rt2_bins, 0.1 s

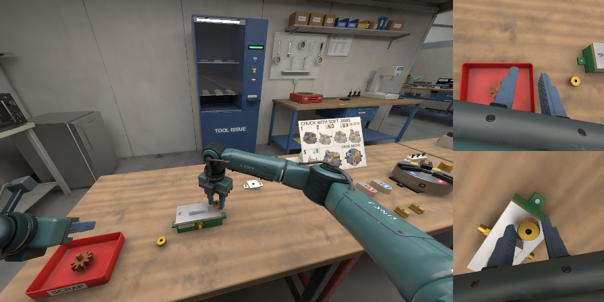R 523 -67 77, 0 0 -100, -65 -76 0, 36. L 437 285 166, 65 -14 -75, -21 -98 0, 30. Base. Camera 119 -19 507, 87 -18 -46, -21 -98 0

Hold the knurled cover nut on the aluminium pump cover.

0 128 128 128 129 128 170 171 128 128 128 128 128 128 186 128 128 128
